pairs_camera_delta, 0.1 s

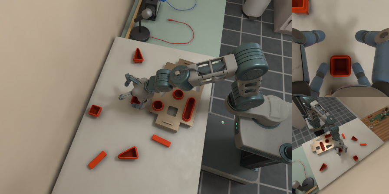R -72 -11 983, -54 19 82, 77 -27 57, 86, tips 0 -53 158, 52 0 158, 0 52 157, -52 0 158. Base. Camera 961, 1 -42 -91

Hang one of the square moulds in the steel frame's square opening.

position x=+1 y=+5 z=+9 rotation rx=+0.0 ry=-0.2 rz=-0.5 grip=+1 thumb thumb_x=+0 thumb_y=+0 thumb_z=+0 index index_x=+1 index_y=+0 index_z=+0 middle middle_x=+0 middle_y=+1 middle_z=+0 ring ring_x=-1 ring_y=+0 ring_z=+0 | base forward=+0 left=+0 turn_left=+0.0
